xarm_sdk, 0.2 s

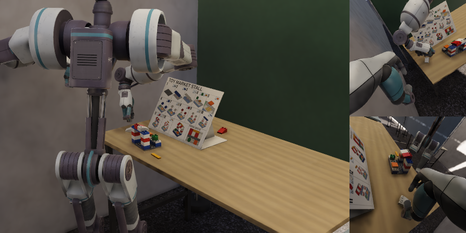R 594 44 59, 2 -13 -99, -100 -7 -1, 19, tips 25 31 133, 25 86 135, 9 54 93. L 561 315 241, -11 -6 -99, -68 73 3, 23, tips 24 -28 133, 25 -88 135, 8 -55 93. Base. Camera -1552 -538 826, 94 15 -32, 16 -99 0
right.set_servo_cartesian([593.8, 44.3, 58.7, -179.4, -7.4, -85.9])
right.set_gripper_position(135)
right.move_thumb(24.5, 30.9, 133.0)
right.move_index(25.2, 85.8, 135.0)
right.move_middle(8.5, 54.4, 92.9)
left.set_servo_cartesian([560.6, 314.9, 241.3, 178.1, -7.0, -137.0])
left.set_gripper_position(166)
left.move_thumb(24.3, -27.9, 132.9)
left.move_index(24.9, -88.4, 135.3)
left.move_middle(8.4, -54.8, 92.8)
base.move(0.0, 0.0, 0.0)

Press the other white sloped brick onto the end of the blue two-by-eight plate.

right.set_servo_cartesian([595.7, 45.2, 56.8, -178.9, -7.3, -86.0])
right.set_gripper_position(137)
right.move_thumb(24.6, 30.7, 133.0)
right.move_index(24.7, 85.9, 135.0)
right.move_middle(8.6, 54.4, 93.1)
left.set_servo_cartesian([560.2, 314.7, 241.0, 178.1, -7.0, -137.0])
left.set_gripper_position(167)
left.move_index(24.7, -88.4, 135.2)
left.move_middle(8.4, -54.6, 92.4)
base.move(0.2, -0.1, 0.0)
